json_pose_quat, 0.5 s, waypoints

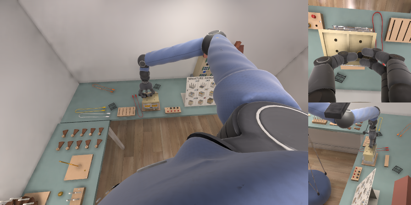R 749 -313 144, -1 0 -100, 42 91 -1, 6, tips 0 -16 159, 15 14 161, -15 10 159. Base. Camera 124 -44 933, 53 -29 -80, -49 -87 0
{"arm": {"position": [0.749, -0.313, 0.144], "rotation": [0.003, -0.216, -0.976, 0.003], "gripper": 0.006, "thumb": [0.000, -0.016, 0.159], "index": [0.015, 0.014, 0.161], "middle": [-0.015, 0.010, 0.159]}, "base": [0.000, 0.000, 0.000]}

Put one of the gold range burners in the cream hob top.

{"arm": {"position": [0.749, -0.313, 0.136], "gripper": 0.000, "thumb": [0.000, -0.014, 0.158], "index": [0.015, 0.011, 0.159], "middle": [-0.015, 0.009, 0.159]}}
